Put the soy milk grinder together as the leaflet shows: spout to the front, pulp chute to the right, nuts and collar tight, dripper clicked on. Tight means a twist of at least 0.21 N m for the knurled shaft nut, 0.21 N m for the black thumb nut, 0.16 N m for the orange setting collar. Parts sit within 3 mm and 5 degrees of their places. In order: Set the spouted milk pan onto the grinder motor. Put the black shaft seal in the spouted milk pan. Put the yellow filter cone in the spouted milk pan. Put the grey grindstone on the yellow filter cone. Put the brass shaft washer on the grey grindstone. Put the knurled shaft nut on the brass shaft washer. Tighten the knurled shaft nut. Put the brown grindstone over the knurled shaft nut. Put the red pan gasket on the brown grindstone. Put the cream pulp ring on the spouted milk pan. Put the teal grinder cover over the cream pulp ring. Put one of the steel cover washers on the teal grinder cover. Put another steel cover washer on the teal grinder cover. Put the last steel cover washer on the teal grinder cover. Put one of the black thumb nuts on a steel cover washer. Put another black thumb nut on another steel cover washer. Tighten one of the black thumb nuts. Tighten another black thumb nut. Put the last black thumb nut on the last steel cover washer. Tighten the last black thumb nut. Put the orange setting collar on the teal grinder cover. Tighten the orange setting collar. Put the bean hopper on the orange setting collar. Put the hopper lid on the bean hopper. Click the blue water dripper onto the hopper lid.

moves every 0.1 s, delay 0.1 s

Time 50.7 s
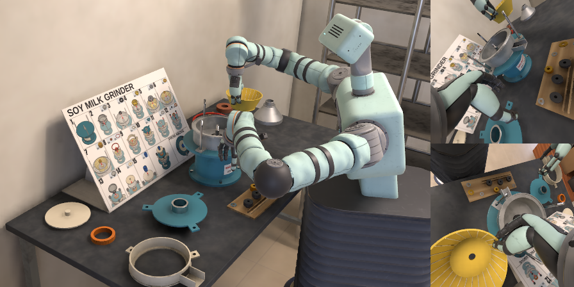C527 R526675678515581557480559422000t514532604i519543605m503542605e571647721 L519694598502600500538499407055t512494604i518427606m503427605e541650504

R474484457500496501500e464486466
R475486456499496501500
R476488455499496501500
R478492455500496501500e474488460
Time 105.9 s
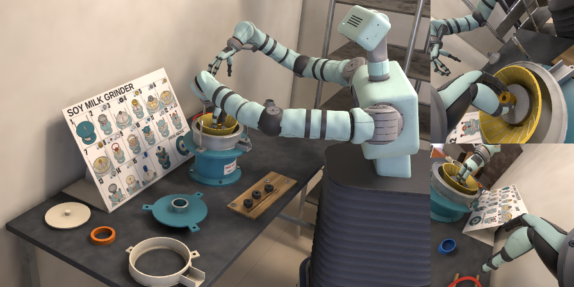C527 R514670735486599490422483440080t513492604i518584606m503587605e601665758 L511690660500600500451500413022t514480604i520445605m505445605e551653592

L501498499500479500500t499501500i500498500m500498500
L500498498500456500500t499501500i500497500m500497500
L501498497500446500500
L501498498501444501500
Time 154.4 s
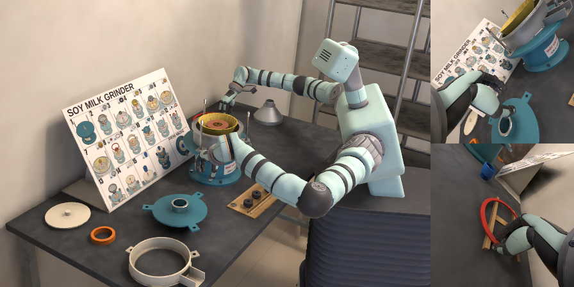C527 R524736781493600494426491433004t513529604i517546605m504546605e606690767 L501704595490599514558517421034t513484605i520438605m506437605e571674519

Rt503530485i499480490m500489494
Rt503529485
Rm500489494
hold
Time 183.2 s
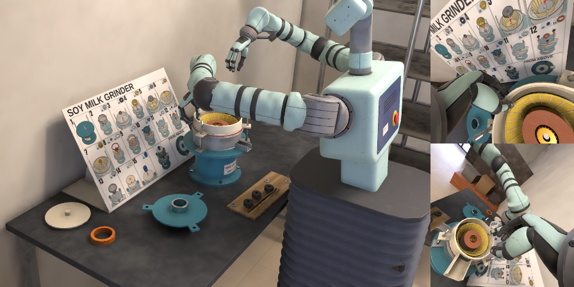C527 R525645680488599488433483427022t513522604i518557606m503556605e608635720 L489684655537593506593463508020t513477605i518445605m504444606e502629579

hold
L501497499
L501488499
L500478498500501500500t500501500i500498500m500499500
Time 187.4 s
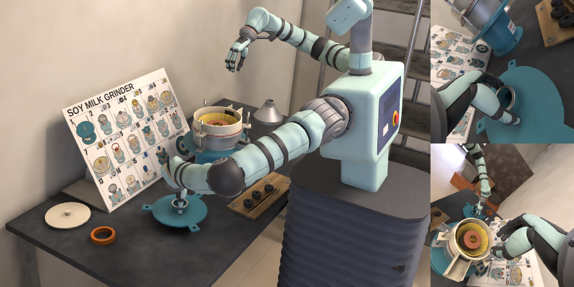C527 R525645680488599488433483427022t513522604i518557606m503556605e608635720 L482727586500600500503500400068t512501605i518421606m504420605e513651505

Lt500496500i500504500m500505501
Lm500505500
Lt500497500i500504500m500504500
Lt500497500i500503500m500505500
Lt500497500i500504500m500505500
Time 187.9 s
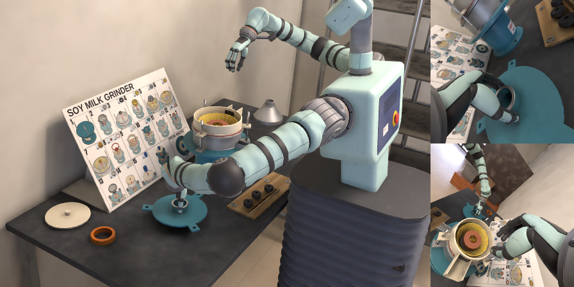C527 R525645680488599488433483427022t513522604i518557606m503556605e608635720 L482727586500600500503500400059t513497605i518425606m504426606e513651505

Lt500497500m500505500
Lt500497500i500504500m500505500
Lt500497500i500504500m500501500
Lt500497500i500504500
Lt500501500i500501500
Lt501489499i499507499m500506498
Lt501476497i499515498m500510498
Lt502466492i499522496m500513497
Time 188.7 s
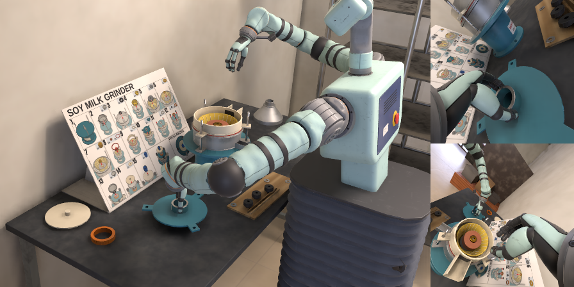C527 R525645680488599488433483427022t513522604i518557606m503556605e608635720 L482727586500600500503500400047t512491605i518432605m503432605e513651505

hold
Lt503466491i499523495m500515497
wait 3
L501485500
L502470501500501500500
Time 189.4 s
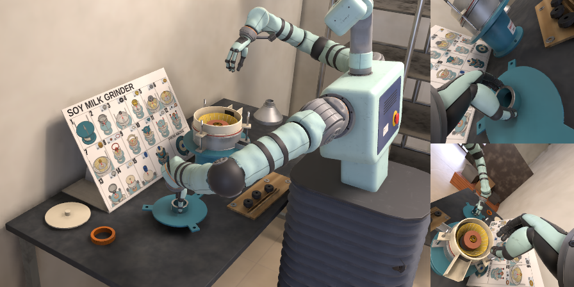C527 R524645680488599488433483427022t513522604i518557606m503556605e608635720 L482725586500600500503500400046t513491605i518433605m502432606e513650505

L507455504500503501500
L513444507500506500500
L519441511500508500500
L522444516500509500500
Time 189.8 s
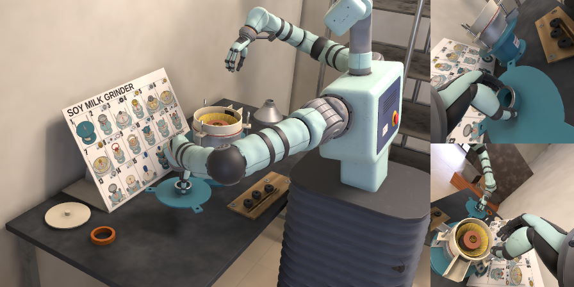C527 R525645680488599488433483427022t513522604i518557606m503556605e608635720 L487704589499600500495500400046t513491605i518433605m502433606e513638502

L524447520500511500500
L526449523500512499500
L527452526500512499500
L528454530500513500500
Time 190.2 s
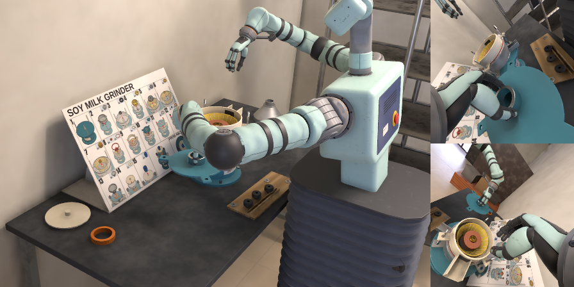C527 R524645680488599488433483427022t513522604i518557606m503556605e608635720 L497683599499600500478500402046t513491605i518433605m502433606e510632506

L527457534500514500500t501466491m502514496
L526459538500515499500
L525464542500516499500
L523469545501517500500
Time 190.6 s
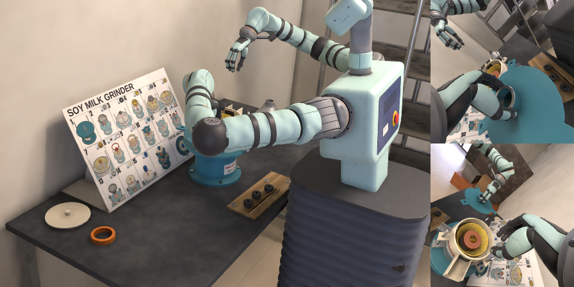C527 R525645680488599488433483427022t513522604i518557606m503556605e608635720 L507667615500600499457499410046t513491605i518433605m503432606e501631523

L519474549501517500500
L515480552501518500500
L511487554501518500500
L507495555501518500500
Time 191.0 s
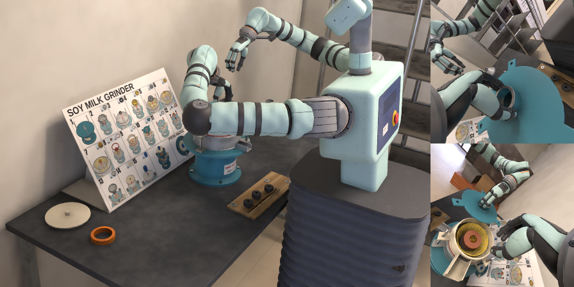C527 R525645680488599488433483427022t513522604i518557606m503556605e608635720 L513660638500600499434500425046t512491605i518433605m503432606e496632552

L501504553501518501500
L497512547501517501500
L497516531501512501500
L498515514501507501500
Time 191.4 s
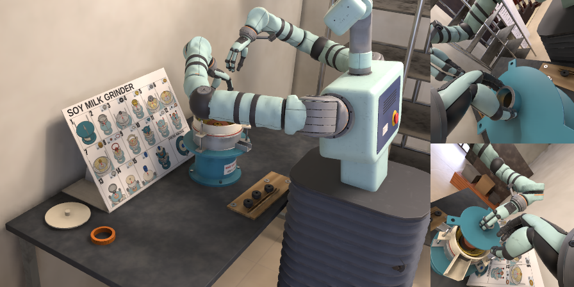C527 R525645680488599488433483427022t513522604i518557606m503556605e608635720 L512665659500600499417500444046t512491605i518433605m503432606e501634577

L499508503501503501500
hold
L500498497501500500500
L500497498
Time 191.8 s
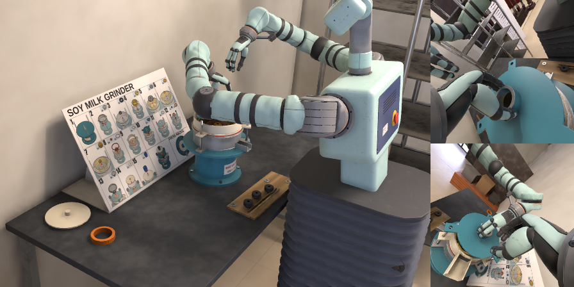C527 R525645680488599488433483427022t513522604i518557606m503556605e608635720 L512668660500600500416500446046t512491605i518433605m503432606e502636579

hold
hold
hold
hold
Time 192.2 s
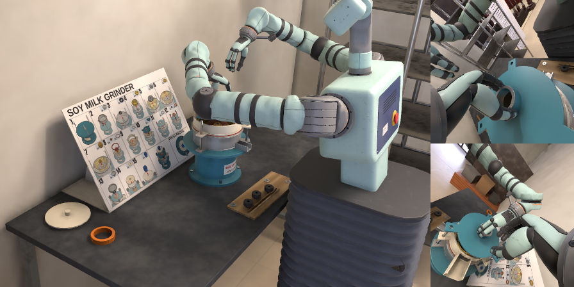C527 R525645680488599488433483427022t513522604i518557606m503556605e608635720 L511668660500600500416500446046t512491605i518433605m503432606e502636579

L501496497
hold
hold
hold
L500498498502500501500
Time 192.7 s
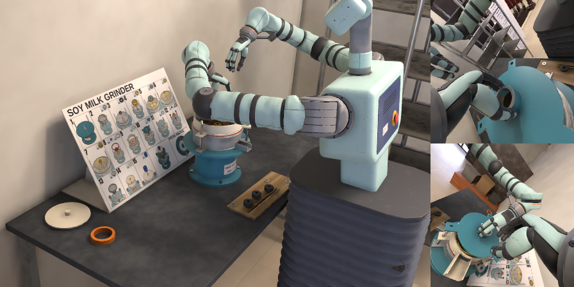C527 R525645680488599488433483427022t513522604i518557606m503556605e608635720 L511668660500600500416500446046t512491605i518433605m503432606e502636579

L500500497503501501500
L500502497
L501503497
L501503498
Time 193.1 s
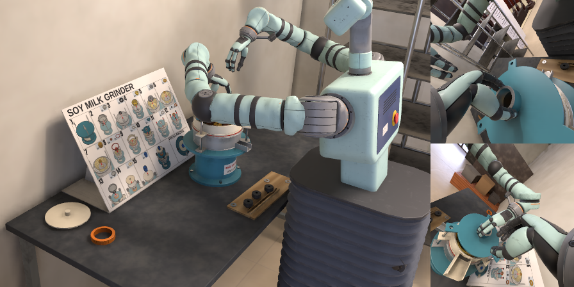C527 R525645680488599488433483427022t513522604i518557606m503556605e608635720 L511670659499600502415501447046t512491605i518433605m503432606e501638577

L501502499
L501500499t504466491
hold
hold
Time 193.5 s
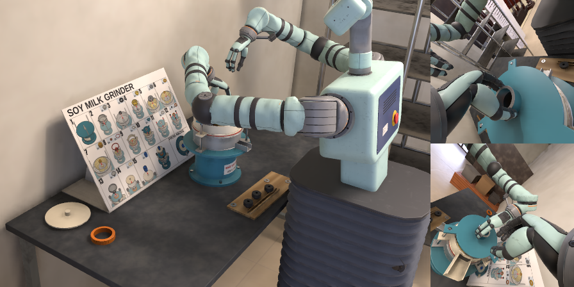C527 R525645680488599488433483427022t513522604i518557606m503556605e608635720 L511672659499600502415501447046t512491605i518433605m503432606e501639577

L502496498
L502497498
L502501499
L501504499
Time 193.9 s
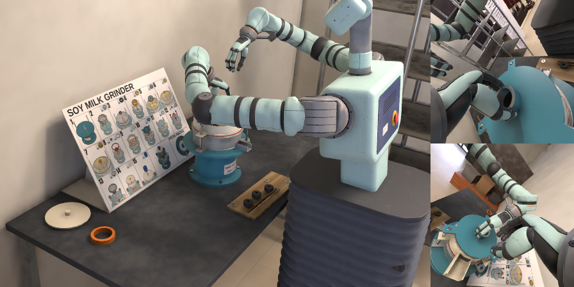C527 R525645680488599488433483427022t513522604i518557606m503556605e608635720 L511672659499600502415501447046t513491605i518433605m504432606e502640577

L501505498
L501503498
hold
hold
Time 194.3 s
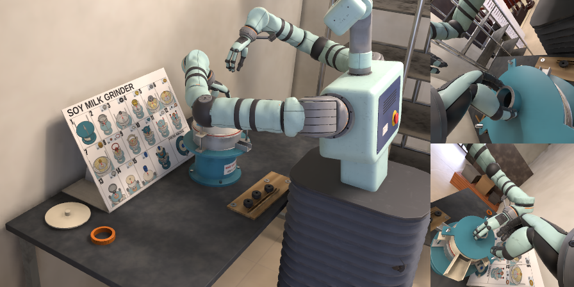C527 R525645680488599488433483427022t513522604i518557606m503556605e608635720 L511675659499600502415501447046t513491605i519433605m504432606e502641577

L501498499
Rt500497501i500505501m500497498
Rt500487502i498515502m501487488
Rt500476501i496526500m501482475
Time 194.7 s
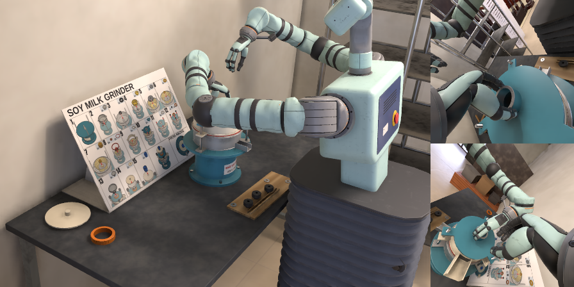C527 R525645680488599488433483427027t512518605i518562607m504551602e608635720 L511675659499600502415500447046t513491605i519433605m504432606e502641577

Rt500473498i495526497m501485466
Rt501480497i497517496m501493471
Rt500489497m501498486
Rm501499494
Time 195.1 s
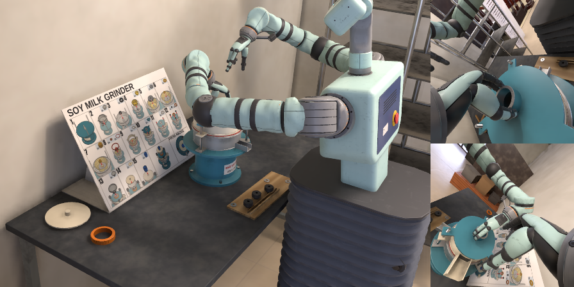C527 R525645680488599488433483427057t513492604i513585605m505537566e608635720 L511675659499600502415500447046t513491605i519433605m504432606e502641577

Rm500500497
Rt500499500
hold
Rm500500499
hold
